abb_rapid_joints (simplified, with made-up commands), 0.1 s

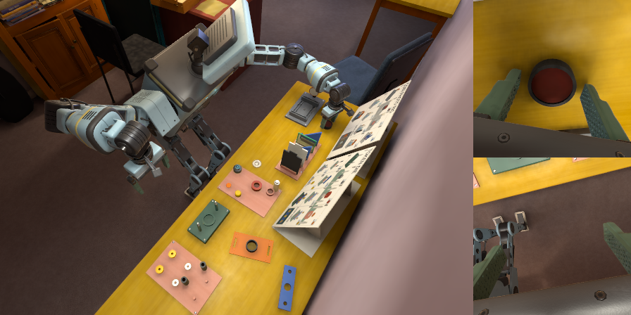R joints 55 129 -4 110 132 -98 13, 317 -467 333, 0 0 -100, 0 -100 0, 110. L joints 116 43 -88 65 87 -87 2, 631 370 25, 0 0 -100, -34 -94 0, 68. Torso joints 344. Base. Camera 811 -670 1112, -34 45 -83, 81 58 -1
T_ROB_R: MoveAbsJ [55.1,129.1,-3.9,109.5,132.0,-98.0,12.9], v10, fine, tool0;
T_ROB_R: g_MoveTo 110.0;
T_ROB_L: MoveAbsJ [115.7,43.2,-87.5,65.4,87.0,-87.1,2.3], v10, fine, tool0;
T_ROB_L: g_MoveTo 68.2;
Set_torso [344.1];
Set_base [0.0,0.0,0.0];

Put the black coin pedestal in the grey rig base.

T_ROB_L: MoveAbsJ [115.1,43.2,-87.5,65.4,86.7,-86.5,2.3], v40, fine, tool0;
Set_base [-0.1,0.0,0.0];
